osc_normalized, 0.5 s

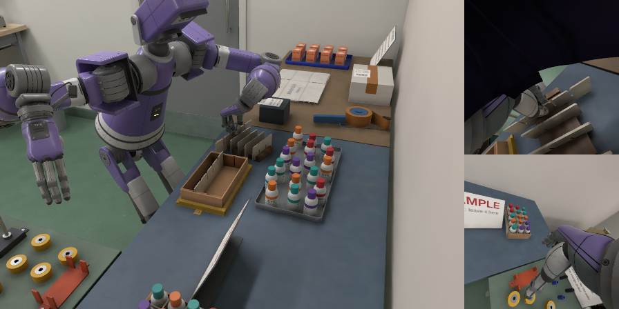R 330 -540 274, 0 0 -100, 86 -50 0, 96, tips 15 -12 123, 21 106 124, 4 106 125, -13 107 122. L 278 164 62, 0 0 -100, 100 -1 0, 0, tips 15 -38 125, 24 -53 126, 7 -53 126, -10 -40 66. Base. Camera 1017 -839 741, -51 68 -53, 81 59 -2

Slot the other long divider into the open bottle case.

[0.000, 0.000, 0.000, 0.000, 0.000, 0.000, -1.00, 0.000, 0.000, 0.000, 0.000, 0.000, 0.000, 0.000, 0.000, 0.000, 0.000, 0.000, 0.000, 0.000, 0.000, 0.056, 0.000, 0.000, 0.000, 1.00, 0.006, -0.058, -0.031, -0.005, 0.019, -0.015, -0.005, 0.010, -0.016, 0.001, 0.003, -0.024, 0.000, 0.000, 0.000]
